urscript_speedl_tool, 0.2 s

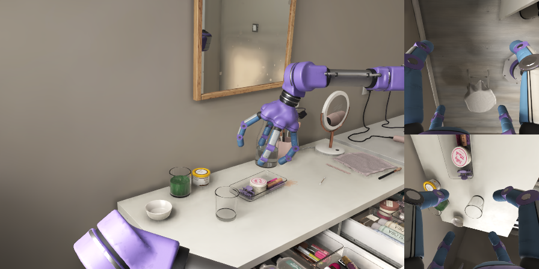R 202 468 1124, -36 93 8, -15 3 -99, 126, tips 0 -75 179, 71 0 179, 0 71 179, -71 0 179. L -94 555 367, 0 100 0, 15 0 99, 195, tips 0 110 179, 110 0 179, 0 -110 179, -110 0 179. Camera 692, 1 35 94, 100 -2 0

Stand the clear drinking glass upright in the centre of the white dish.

speedl(in_tool([-0.043, 0.046, 0.114, 0.10, -0.23, -0.43]), a=5) # right
rq_move(107) # right
set_thumb([0.000, 0.045, 0.000]) # right
set_index([-0.002, 0.000, 0.000]) # right
set_middle([0.000, -0.002, 0.000]) # right
set_ring([0.002, 0.000, 0.000]) # right
speedl(in_tool([0.000, 0.000, 0.000, 0.00, 0.00, 0.00]), a=5) # left
rq_move(0) # left
set_thumb([0.000, 0.000, 0.000]) # left
set_index([0.000, 0.000, 0.000]) # left
set_middle([0.000, 0.000, 0.000]) # left
set_ring([0.000, 0.000, 0.000]) # left
